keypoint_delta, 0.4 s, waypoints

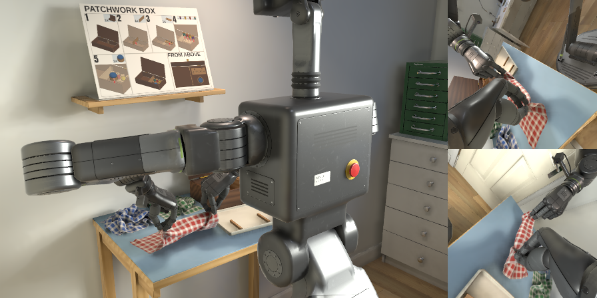R -43 509 1164, -18 95 26, -81 0 -59, 0, tips 13 42 124, 23 43 123, 4 50 126, -10 43 56, -22 42 51. L -189 510 1057, -18 95 26, -92 -7 -40, 0, tips 16 -43 122, 23 -56 125, 6 -52 123, -10 -43 56, -22 -42 51. Base. Camera 604, 0 26 97, 100 2 0

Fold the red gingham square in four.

R515516479504503494504502494t504519492i498496498m501491495r500500500l500500500 L515516479504502494504501494t501490496i499505498m500502499r499501500l501501501 B500500500
